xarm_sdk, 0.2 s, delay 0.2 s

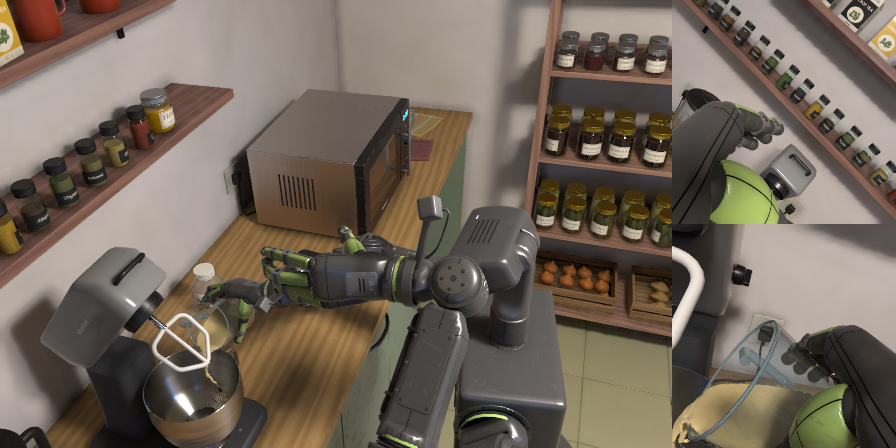R 607 -93 251, 54 19 -82, 80 -41 43, 91, tips 16 -9 124, 21 98 126, 4 97 126, -13 96 121, -28 94 107. L 320 146 659, 66 -74 -17, -75 -66 -6, 96, tips 15 12 123, 21 -106 124, 4 -106 125, -13 -107 122, -28 -104 102. Camera 118 803 1165, 19 -80 -57, -98 -19 -6
right.set_servo_cartesian([606.5, -93.0, 251.5, 152.2, -21.8, 73.9])
right.set_gripper_position(808)
right.move_thumb(15.7, -8.6, 124.0)
right.move_index(21.2, 98.2, 125.5)
right.move_middle(4.1, 97.2, 125.6)
right.move_ring(-12.6, 95.7, 121.4)
right.move_little(-27.8, 93.9, 107.4)
left.set_servo_cartesian([320.0, 145.7, 659.0, -159.2, -79.8, -69.5])
left.set_gripper_position(850)
left.move_thumb(15.0, 12.0, 123.1)
left.move_index(21.1, -105.6, 124.2)
left.move_middle(3.9, -106.2, 125.3)
left.move_ring(-12.6, -106.9, 121.5)
left.move_little(-28.1, -104.4, 102.2)

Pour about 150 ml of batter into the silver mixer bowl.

right.set_servo_cartesian([606.1, -93.8, 251.4, 151.8, -16.6, 73.9])
right.set_gripper_position(672)
right.move_thumb(14.5, 24.7, 127.0)
right.move_index(21.1, 80.1, 127.4)
right.move_middle(3.9, 89.2, 125.2)
right.move_ring(-12.4, 90.5, 121.6)
right.move_little(-28.1, 94.0, 107.1)
left.set_servo_cartesian([319.8, 145.6, 659.0, -158.8, -79.8, -69.8])
